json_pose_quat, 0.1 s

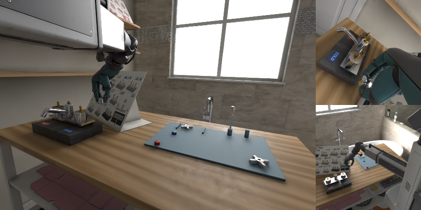R 581 358 159, -1 0 -100, 1 100 0, 21, tips 15 29 122, 24 64 123, 5 65 123, -8 28 64, -17 31 57. Base. Camera 201 -141 273, 83 52 -22, 54 -84 3
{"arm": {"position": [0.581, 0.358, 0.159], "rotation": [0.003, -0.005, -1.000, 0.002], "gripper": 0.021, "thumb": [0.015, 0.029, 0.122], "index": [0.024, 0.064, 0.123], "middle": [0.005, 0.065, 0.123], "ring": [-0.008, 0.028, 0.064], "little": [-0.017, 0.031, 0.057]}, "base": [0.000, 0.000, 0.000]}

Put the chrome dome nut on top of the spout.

{"arm": {"position": [0.567, 0.406, 0.168], "rotation": [0.005, 0.039, -0.999, -0.001], "gripper": 0.006, "thumb": [0.016, 0.044, 0.117], "index": [0.022, 0.057, 0.121], "middle": [0.005, 0.057, 0.120], "ring": [-0.008, 0.028, 0.063]}}
